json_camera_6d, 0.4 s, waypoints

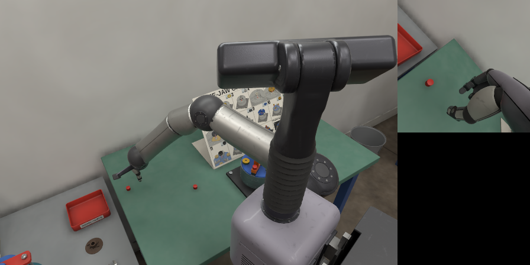R -224 157 1057, 6 77 64, -41 -56 72, 18, tips 13 18 105, 13 60 106, 5 36 62, -8 34 55. Base. Camera 1721, -5 -77 -64
{"arm": {"position": [-0.224, 0.157, 1.057], "rotation": [-0.911, 0.304, -0.278, -0.408, -0.564, 0.718], "gripper": 0.018, "thumb": [0.013, 0.018, 0.105], "index": [0.013, 0.060, 0.106], "middle": [0.005, 0.036, 0.062], "ring": [-0.008, 0.034, 0.055]}, "base": [0.000, 0.000, 0.000]}

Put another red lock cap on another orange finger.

{"arm": {"position": [-0.278, 0.189, 1.086], "rotation": [-0.706, 0.483, -0.517, -0.706, -0.426, 0.566], "gripper": 0.018, "thumb": [0.013, 0.018, 0.105], "index": [0.013, 0.060, 0.106], "middle": [0.005, 0.037, 0.062], "ring": [-0.008, 0.034, 0.055]}, "base": [0.000, 0.000, 0.000]}
